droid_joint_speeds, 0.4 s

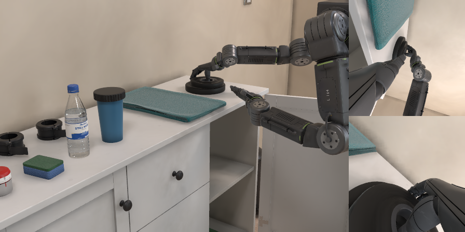R joints 54 16 -56 62 10 -51 51, 723 -117 880, 30 -1 -95, 95 -3 30, 81, tips 12 -5 105, 18 90 104, 3 90 105, -11 90 102, -24 88 86. L joints -21 10 -11 118 108 -34 49, 397 46 975, 21 -72 66, -81 25 53, 25, tips 47 -87 63, 23 -121 81, 3 -128 86, -15 -122 82, -33 -101 74. Torso joints 737. Camera -358 1491 1384, 58 -75 -32, -80 -60 -2

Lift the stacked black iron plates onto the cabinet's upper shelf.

[0.16, -0.17, -0.01, -0.45, 0.10, 0.21, -0.13, 0.00, 0.003, -0.012, -0.006, 0.002, -0.003, 0.002, 0.000, 0.000, 0.000, 0.000, 0.000, 0.000, 0.000, 0.000, 0.000, 0.19, -0.22, -0.28, -0.83, 0.84, -0.41, -0.56, 0.69, 0.000, 0.000, 0.000, 0.000, 0.000, 0.000, 0.000, 0.000, 0.000, 0.000, 0.000, 0.000, 0.000, 0.000, 0.000, 0.000]
